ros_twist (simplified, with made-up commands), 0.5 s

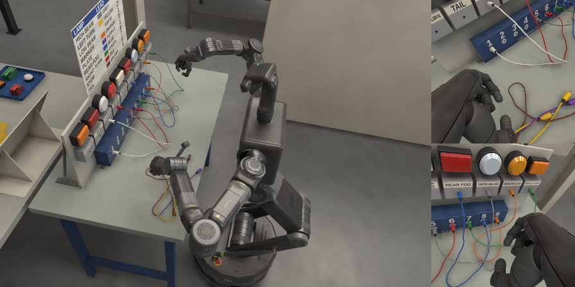R 446 -317 281, 21 27 -94, 78 -63 0, 12, tips 17 28 106, 17 66 108, 6 44 74, -10 40 66, -21 39 59. L 375 176 140, -9 -34 -94, -96 27 0, 12, tips 17 -28 106, 18 -66 107, 6 -43 74, -10 -40 66, -21 -39 60. Base. Camera 66 1040 1299, 8 -68 -73, -98 -20 8

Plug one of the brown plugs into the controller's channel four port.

right_twist: {linear: {x: -0.001, y: 0.001, z: 0.000}, angular: {x: 0.00, y: 0.00, z: 0.00}}
right_gripper: {position: 0.012}
right_thumb: {thumb_x: 0.000, thumb_y: 0.000, thumb_z: 0.000}
right_index: {index_x: 0.000, index_y: 0.000, index_z: 0.000}
right_middle: {middle_x: 0.000, middle_y: 0.000, middle_z: 0.000}
right_ring: {ring_x: 0.000, ring_y: 0.000, ring_z: 0.000}
right_little: {little_x: 0.000, little_y: 0.000, little_z: 0.000}
left_twist: {linear: {x: 0.000, y: 0.001, z: 0.000}, angular: {x: 0.00, y: 0.00, z: 0.00}}
left_gripper: {position: 0.012}
left_thumb: {thumb_x: 0.000, thumb_y: 0.000, thumb_z: 0.000}
left_index: {index_x: 0.000, index_y: 0.000, index_z: 0.000}
left_middle: {middle_x: 0.000, middle_y: 0.000, middle_z: 0.000}
left_ring: {ring_x: 0.000, ring_y: 0.000, ring_z: 0.000}
left_little: {little_x: 0.000, little_y: 0.000, little_z: 0.000}
cmd_vel: {linear: {x: -0.002, y: 0.136}, angular: {z: 0.000}}
